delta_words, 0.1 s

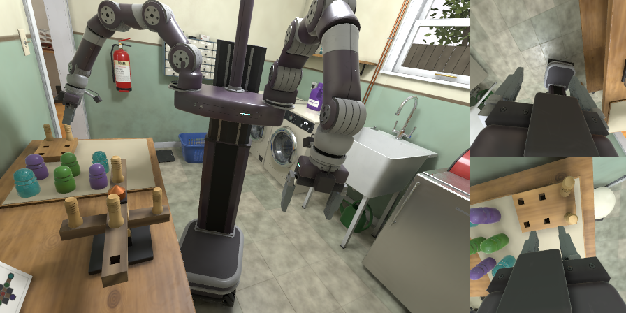R -674 393 909, -26 95 -18, -40 7 91, 42. L 218 312 397, 0 100 0, -99 0 10, 94. Base. Camera 1351, 7 45 89, 99 -15 0

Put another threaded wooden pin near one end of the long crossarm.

R left 34 down 12 away 35 ccw 1 tipleft 6 L right 0 B500500500
